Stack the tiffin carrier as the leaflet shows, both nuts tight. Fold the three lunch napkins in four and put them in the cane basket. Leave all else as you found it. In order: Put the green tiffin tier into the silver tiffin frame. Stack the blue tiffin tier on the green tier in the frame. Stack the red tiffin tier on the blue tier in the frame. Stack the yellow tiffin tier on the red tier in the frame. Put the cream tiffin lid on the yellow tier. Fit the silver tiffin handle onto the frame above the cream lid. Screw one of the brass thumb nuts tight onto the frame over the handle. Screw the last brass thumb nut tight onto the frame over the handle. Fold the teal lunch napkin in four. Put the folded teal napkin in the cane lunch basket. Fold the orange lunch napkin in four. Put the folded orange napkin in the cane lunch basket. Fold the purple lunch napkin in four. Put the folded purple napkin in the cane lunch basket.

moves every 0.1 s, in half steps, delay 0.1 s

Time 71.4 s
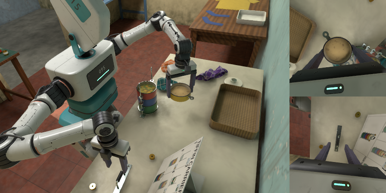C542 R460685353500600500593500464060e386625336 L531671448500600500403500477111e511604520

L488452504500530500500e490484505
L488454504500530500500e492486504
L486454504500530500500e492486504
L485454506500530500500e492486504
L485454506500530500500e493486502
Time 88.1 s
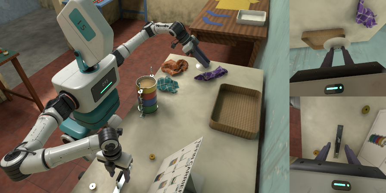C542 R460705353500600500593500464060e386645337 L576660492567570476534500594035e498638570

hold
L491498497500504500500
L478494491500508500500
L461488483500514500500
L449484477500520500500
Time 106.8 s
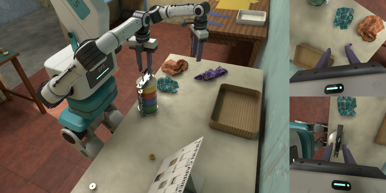C542 R489645465500600500592499460040e446586404 L561655504500600500483500599060e507608551

R499468466500490500500
R501486446500484500500
R500502430499478502503
R499510420499474502500
R499514413500472500500e484512429
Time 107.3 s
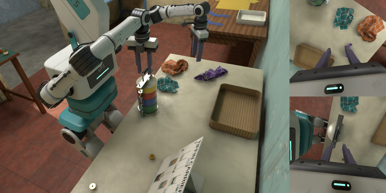C542 R489643449500600500597500475041e443588391 L561656504500600500483500599060e507608551

R500514411500472500500
R500514411498474499500
R499518415497474501500
R499520420499472502500
R502528425500472500500
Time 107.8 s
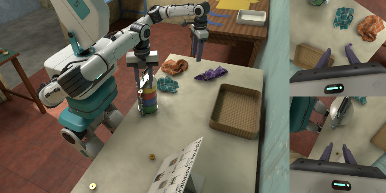C542 R489647425500600500600500502043e438594372 L561656504500600500483500599060e507608551

R502538429498472499500
R504550436497470501500
R506560443499468502500e487536462
R506564449500468500500
R504564451500470500500
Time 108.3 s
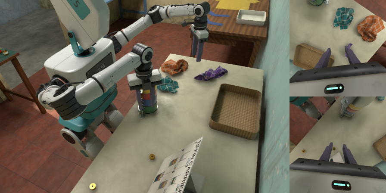C542 R490662408500600500595500531043e434604359 L561656504500600500483500599060e507608551

R506564451500470500500
R506564449498470499500
R506564449498468499500
R506564451500470500500
R506564451500470500500
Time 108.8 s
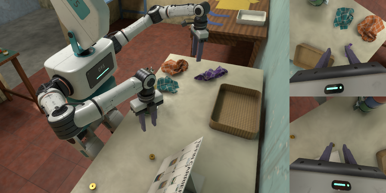C542 R492680394500600500582500558043e430616351 L561655504500600500483500599060e507608551

R506566449500470500500
R505564453500472500500e485532482
R504562461498476499500e489526488
R503558473498484499500e494524492
R502554482500492500500
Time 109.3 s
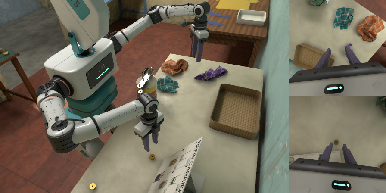C542 R493698383500600500566500575043e428625347 L561655504500600500483500599060e507608551

R503548491
R502542494
R501530498
R501516498
R500508500
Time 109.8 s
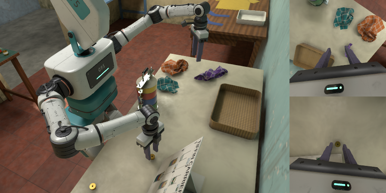C542 R494707381500600500565500576043e428630347 L561655504500600500483500599060e507608551

hold
hold
hold
R500500500500494500500
R502502501500490500500
R502506501500486500500
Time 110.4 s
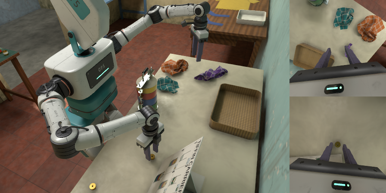C542 R494708381500600500563500578043e428630347 L561656504500600500483500599060e507608551

R500508500500480500496
R500512500500476500500
R500514500500478500493
R500516500500486500500
R500516500500494500500
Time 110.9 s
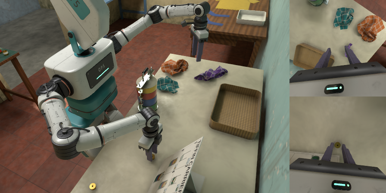C542 R494711381500600500547500588036e428632347 L561655504500600500483500599060e507608551

R500512500
R500506500500498500500
hold
R500502500
R500500500500500500476
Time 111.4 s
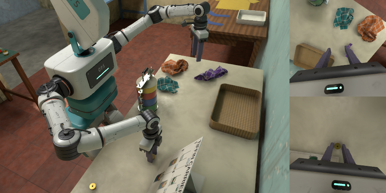C542 R494713381500600500545500589036e428633347 L561655504500600500483500599060e507608551

R500500500
hold
hold
hold
hold
hold
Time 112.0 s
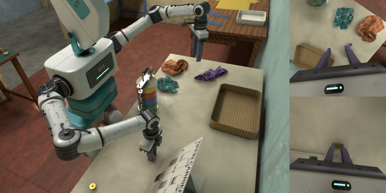C542 R494713381500600500545500589024e429633347 L561655504500600500483500599060e507608551

hold
R499492502
R499482504
R497466503
R496452507
R495440515500496500500
R494434523500490500500e502460507
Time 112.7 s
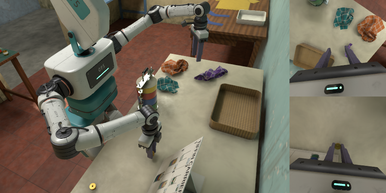C542 R493705383500600500545500589024e428628347 L561655504500600500483500599060e507608551

R491432533500486500500e505460510
R491432541500482500500
R491430547499478502500
R490428549499478502500
R490430549500478500500
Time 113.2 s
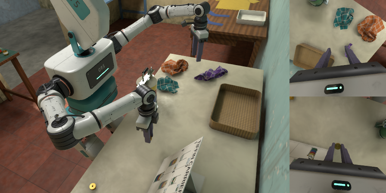C542 R491685393500600499529501596024e430618350 L561655504500600500483500599060e507608551

R490430549502478501500
R490430549502478501500
R489428551500476500500
R489428551500476500500e515458530
R489430551500478500500
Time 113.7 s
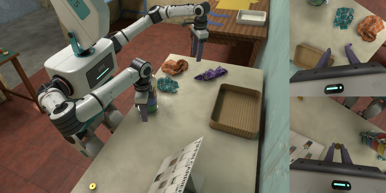C542 R488665407500600500507500600024e434609357 L561655504500600500483500599060e507608551

R490434549500478500500
R491442552499476502500
R490454556501474503500
R491464558500470500500
R491472558500470500500
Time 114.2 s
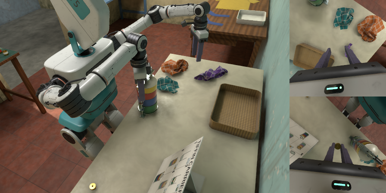C542 R485649422500600500484500599024e440601367 L561656504500600500483500599060e507608551

R491478560500470500500
R491480560502470501500e516482539
R491482560502470501500
R491486558500472500500
R492490554501476498500
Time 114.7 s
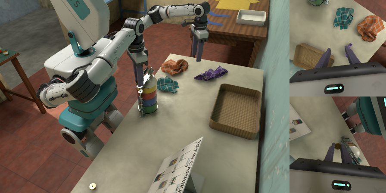C542 R482644439500600499456500590024e445597379 L561655504500600500483500599060e507608551

R496500545501484498500
R497510533500490500500
R499512521502494501500
R501508511
R501504504
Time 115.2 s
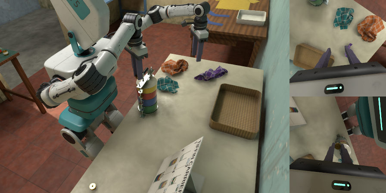C542 R481645448500600500445500584024e448597384 L561656504500600500483500599060e507608551

hold
hold
hold
R500502500
R500506500
R501512498
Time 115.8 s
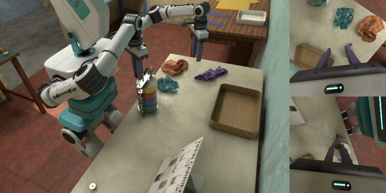C542 R481646449500600500445500584024e448598384 L561655504500600500483500599060e507608551

R501516498
R501518498
R501518498
R501516498
R500512500
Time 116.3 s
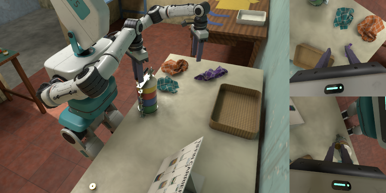C542 R481650448500600500445500584024e449600383 L561656504500600500483500599060e507608551

R500510500
R500508500
R500508500
R500506500
R500504500
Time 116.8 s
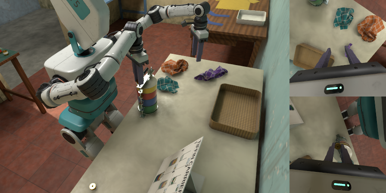C542 R481653448500600500445500584024e449601382 L561656504500600500483500599060e507608551

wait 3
R500500500
R500502500
hold
R500502500
hold
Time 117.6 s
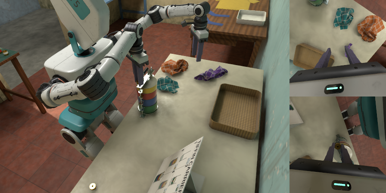C542 R481653448500600500445500584024e450601382 L561655504500600500483500599060e507608551

hold
hold
R500500500500542500500e491482503
R500500500500582500500
R498500499500594500500
R500500500500596500500
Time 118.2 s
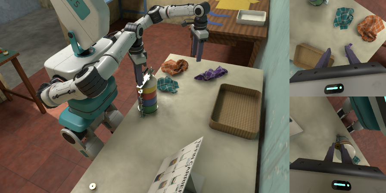C542 R481653448500600500482500598024e447597382 L561656504500600500483500599060e507608551

R500500500500596500500e481468506
R500500500500596500500
R500498500501596498500
R500500500501596498500e478470510
R500500500502596501500
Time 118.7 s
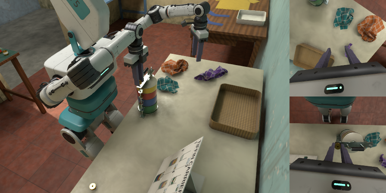C542 R481654448500600499568500573024e442589385 L561656504500600500483500599060e507608551

R499500502502596501500
R500500500500596500500e478468516
R500500500500596500500
R500498500501596498500
R500500500501590498500e476472522
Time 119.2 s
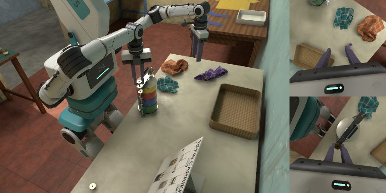C542 R481654448500600500599500490024e436581389 L561655504500600500483500599060e507608551

R500500500500556500500
hold
R500500500500502500500
hold
hold
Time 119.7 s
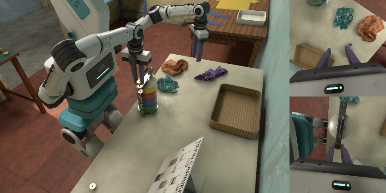C542 R481654448500600500590500457024e434579391 L561655504500600500483500599060e507608551

hold
R500502500
R500504500
hold
R500502500
hold
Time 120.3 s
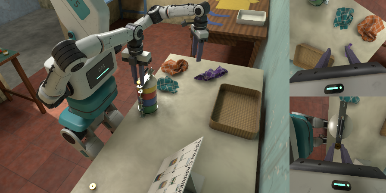C542 R481654448500600500590500457024e434579390 L561655504500600500483500599060e507608551

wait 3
R500502500
R500504500
R500504500
hold
hold
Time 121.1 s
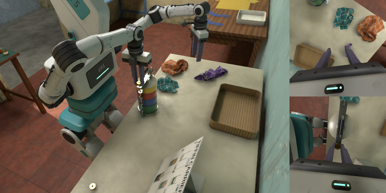C542 R481655448500600500590500457024e434579390 L561655504500600500483500599060e507608551

R500502500
hold
R500502500
R500504500
hold
hold
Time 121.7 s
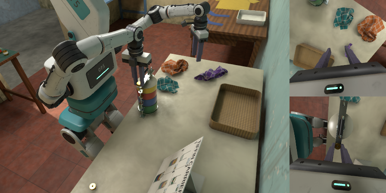C542 R481656448500600500590500457024e434579390 L561655504500600500483500599060e507608551

hold
hold
R500502500
R500504500
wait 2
R500502500500544500500
R500502500500586500500e477472526
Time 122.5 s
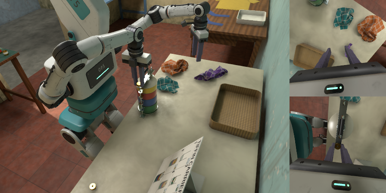C542 R481656448500600500588500453024e434578391 L561655504500600500483500599060e507608551

R500502500500600500500
R500502500500600500500
R500502500500600500500
R500502500500602500500e471474543
R502502501500602500500e475480536
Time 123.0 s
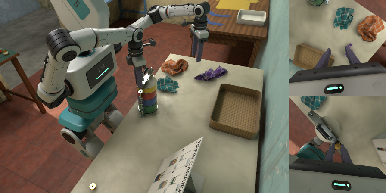C542 R481656448500600500502500400024e426571401 L561656504500600500483500599060e507608551

R502502501498594499500e491492516
R500502500498556499500
R500502500500518500500
hold
hold
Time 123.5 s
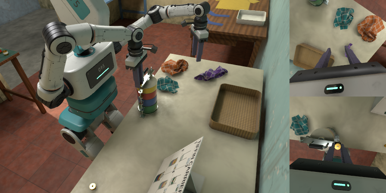C542 R481656448500600500458500409024e425569403 L561655504500600500483500599060e507608551

R500502500500536500500e501502498
R500502500500572500500e503502497
R500502500500584500500e503502497
R500502500500584500500e500500500
R500502500500584500500e499500502
